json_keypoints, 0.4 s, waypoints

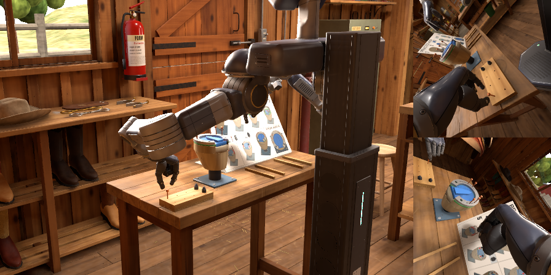R 405 -164 1012, 14 0 -99, 71 70 10, 0, tips 21 44 80, 18 48 125, 7 44 74, -10 40 66, -22 39 60. L 362 271 877, 13 -7 -99, 2 100 -7, 11, tips 15 -28 125, 15 -66 126, 7 -43 74, -10 -40 66, -22 -39 60. Base. Camera -748 1137 1394, 71 -66 -25, -69 -73 -1
{"right": {"points": [388.4, -163.2, 1131.3, 397.8, -170.6, 1011.5, 412.0, -156.7, 1013.4], "thumb": [21.2, 44.3, 80.2], "index": [17.6, 48.3, 124.7], "middle": [6.6, 44.0, 74.0], "ring": [-10.3, 40.0, 66.4], "little": [-22.4, 38.8, 59.5]}, "left": {"points": [346.2, 279.9, 995.6, 362.6, 286.5, 875.9, 362.0, 255.3, 878.2], "thumb": [15.1, -28.1, 124.7], "index": [15.0, -65.6, 125.6], "middle": [6.7, -43.1, 73.6], "ring": [-10.0, -40.2, 66.0], "little": [-21.6, -39.1, 59.5]}, "base": [0.0, 0.0, 0.000]}

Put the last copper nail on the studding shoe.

{"right": {"points": [388.2, -163.2, 1131.3, 397.6, -170.5, 1011.5, 411.8, -156.6, 1013.5], "thumb": [21.1, 44.2, 80.2], "index": [17.6, 48.1, 125.0], "middle": [6.6, 44.0, 73.9], "ring": [-10.4, 40.0, 66.3], "little": [-22.2, 38.8, 59.3]}, "left": {"points": [345.4, 279.5, 974.3, 362.4, 286.8, 854.7, 361.8, 255.7, 856.8], "thumb": [15.2, -28.0, 123.9], "index": [15.4, -65.8, 125.4], "middle": [6.5, -43.3, 73.3], "ring": [-10.1, -40.2, 66.1], "little": [-21.3, -39.1, 59.6]}, "base": [-0.2, 0.0, 0.000]}
